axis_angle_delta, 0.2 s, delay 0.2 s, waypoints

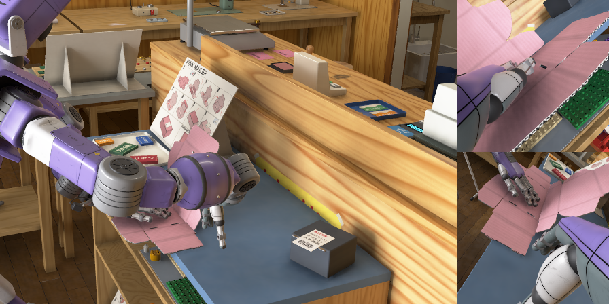R 483 -311 880, -2 -2 -100, 7 100 -2, 95, tips 15 -8 124, 21 101 126, 4 104 126, -12 104 122. L 372 -32 763, 30 -9 -95, -91 27 -31, 27, tips 55 -104 74, 27 -142 98, 4 -150 105, -18 -147 95. Base. Camera -124 -1613 1670, 41 83 -37, 90 -43 3

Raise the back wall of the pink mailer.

right position: -3.5 8.8 2.3; rotation: 0.15 0.98 0.12 4.3; gripper: 8.5; thumb: 0.0 0.4 0.0; index: 0.0 -0.1 0.0; middle: 0.0 -0.6 0.0; ring: 0.0 -0.8 0.0
left position: -4.1 2.0 1.9; rotation: -0.08 -0.11 -0.99 11.2; gripper: 2.7; thumb: 0.0 0.1 0.1; index: 0.0 -0.1 0.0; middle: 0.0 0.0 0.0; ring: 0.0 -0.1 -0.1
base: 0.0 0.0 0.0
